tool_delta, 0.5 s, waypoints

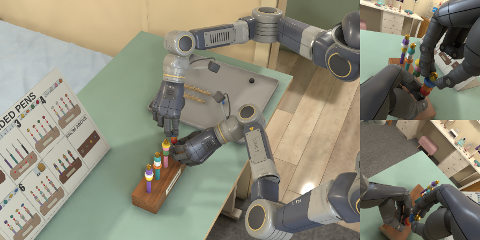R -17 954 944, 0 100 0, -26 1 -97, 12, tips 15 33 124, 24 59 126, 7 60 126, -10 40 66, -21 39 59. L -17 1025 943, -69 58 44, 53 0 85, 5, tips 14 -37 124, 21 -55 125, 4 -58 125, -12 -52 122, -28 -53 108. Base. Camera 1111, 0 70 72, 100 0 0

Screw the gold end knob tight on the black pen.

R501500500500500544488t501507498i499494499m499495498r500500498l500500498 L500501500500500500495t501483494i499510496m501508497r500500500l499500500 B500500500
